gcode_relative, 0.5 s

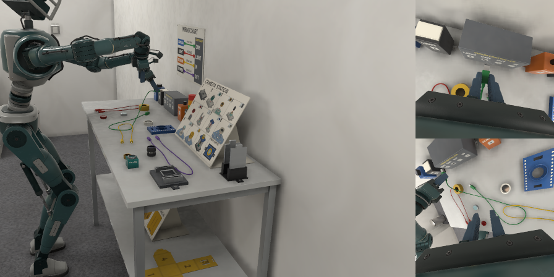R 506 -241 237, 9 43 -90, 1 -90 -43, 24. L 644 -14 130, 51 -1 -86, 0 -100 1, 15. Base. Camera 68 -2061 572, 38 87 -32, 92 -39 4

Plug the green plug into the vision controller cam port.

T2 G91 G1 X15.6 Y1.8 Z-64.9 A0.4 B-0.2 C0.1 S0.0
